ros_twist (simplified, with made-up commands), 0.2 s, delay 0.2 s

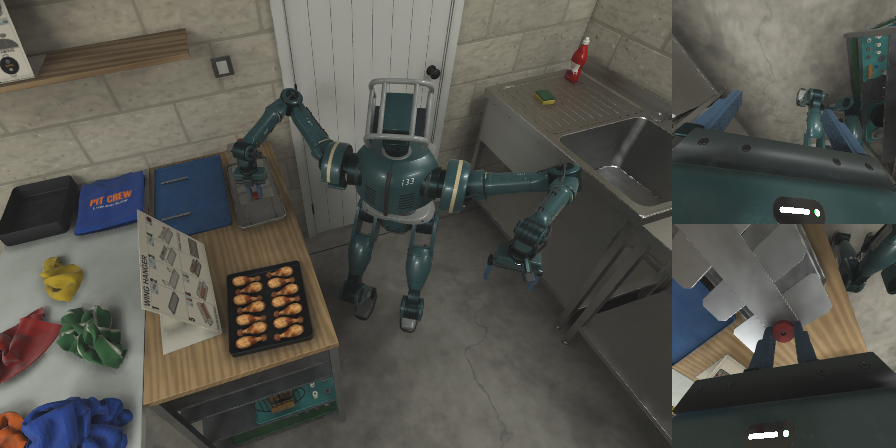R 176 -511 981, 0 0 -100, -26 96 0, 26. L 352 411 1026, 0 0 -100, 0 -100 0, 110. Base. Camera 1111 195 1998, -63 -26 -73, -32 95 -6

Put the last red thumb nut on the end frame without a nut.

right_twist: {linear: {x: 0.000, y: 0.000, z: 0.000}, angular: {x: 0.00, y: 0.00, z: 0.00}}
right_gripper: {position: 0.015}
left_twist: {linear: {x: 0.000, y: 0.000, z: 0.000}, angular: {x: 0.00, y: 0.00, z: 0.00}}
left_gripper: {position: 0.110}
cmd_vel: {linear: {x: 0.000, y: 0.000}, angular: {z: 0.00}}
